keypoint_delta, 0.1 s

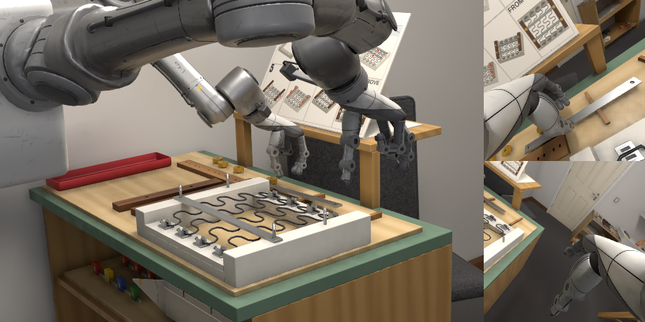R 186 357 1217, 0 100 0, 82 0 57, 104, tips 9 -10 133, 26 112 135, 7 113 135, -11 43 72. L 82 516 1780, 3 100 -4, -83 0 -56, 31, tips 15 -26 134, 25 -73 135, 7 -73 135, -11 -43 71. Base. Camera 592, -1 26 96, 100 5 0

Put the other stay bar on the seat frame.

R500500500t500500500r500500501 L499513499505500503497500498t500500500i500501500m500501500r500500500 B500500500
